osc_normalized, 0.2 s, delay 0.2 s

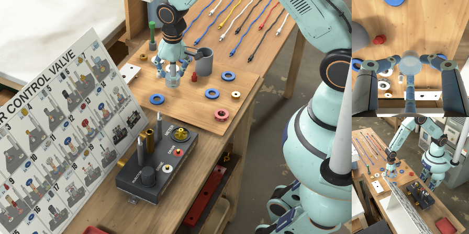R 493 -21 57, 0 0 -100, 51 86 1, 44, tips 0 -31 146, 27 15 146, -25 14 146. Base. Camera -49 1047 1067, 31 -63 -71, -89 -45 1

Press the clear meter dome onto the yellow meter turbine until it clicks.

[-0.120, 0.192, 0.095, 0.000, 0.000, 0.000, 0.60, 0.000, 0.000, 0.000, 0.000, 0.000, 0.000, 0.000, 0.000, 0.000, 0.000, 0.000, 0.000]
